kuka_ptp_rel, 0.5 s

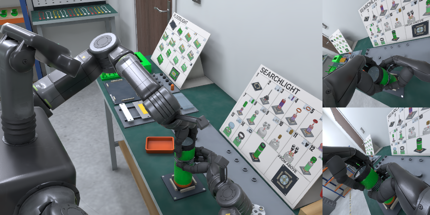R joints 58 51 -55 107 -55 35 -159, 465 -45 910, -40 88 -25, 91 42 1, 50, tips 18 15 124, 23 81 126, 5 79 126, -12 77 121, -27 75 109. L joints 123 5 -96 100 80 -101 119, 463 -39 951, 0 -1 -100, -89 -45 1, 52, tips 14 -14 124, 21 -81 126, 4 -80 125, -12 -75 122, -28 -77 110. Torso joints 180. Base. Camera 33 -610 1533, 44 72 -53, 85 -52 0

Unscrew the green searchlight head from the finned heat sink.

R: PTP_REL {A1 0.33, A2 0.05, A3 -0.14, A4 0.25, A5 -0.26, A6 -0.15, A7 0.45}
R: GRIP(35.5)
R: SET_thumb({thumb_x -1.6, thumb_y -0.8, thumb_z 0.0})
L: PTP_REL {A1 3.32, A2 -14.37, A3 -12.19, A4 -30.46, A5 32.03, A6 -12.42, A7 41.16}
L: GRIP(38.0)
L: SET_thumb({thumb_x -0.3, thumb_y 16.5, thumb_z 5.1})
L: SET_index({index_x -0.3, index_y -8.9, index_z 2.0})
L: SET_middle({middle_x 0.5, middle_y -5.8, middle_z 1.1})
SET_torso({t1 -1.0})
